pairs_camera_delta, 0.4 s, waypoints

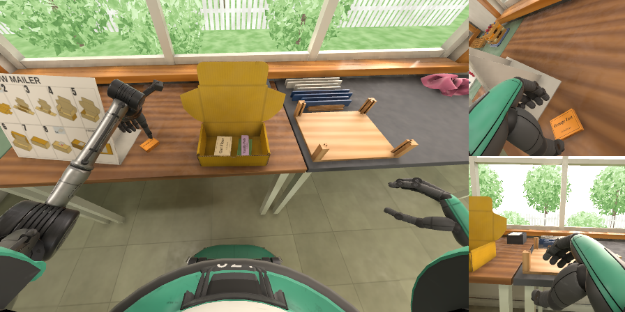R 412 110 404, -60 -10 80, 20 -98 2, 52, tips 15 13 125, 21 80 125, 4 81 125, -12 81 121, -27 83 109. L -351 -95 596, 0 59 81, 83 45 -33, 69, tips 15 -5 124, 21 -89 125, 4 -89 126, -12 -89 121, -27 -91 108. Base. Head 0 48. Camera 1295, 0 -58 -82

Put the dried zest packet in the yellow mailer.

R: position x=-31 y=-135 z=+49 rotation rx=-0.8 ry=-6.0 rz=+1.4 grip=+1 thumb thumb_x=+0 thumb_y=+0 thumb_z=+0 index index_x=+0 index_y=+0 index_z=+0 ring ring_x=+0 ring_y=-1 ring_z=+0 little little_x=+0 little_y=+0 little_z=+0 | L: position x=+0 y=+0 z=+0 grip=-1 thumb thumb_x=+0 thumb_y=+0 thumb_z=+0 index index_x=+0 index_y=+0 index_z=+0 middle middle_x=+0 middle_y=+0 middle_z=+0 ring ring_x=+0 ring_y=+0 ring_z=+0 | base forward=+0 left=+0 turn_left=+0.0 | head pan=-0.1 tilt=+0.0
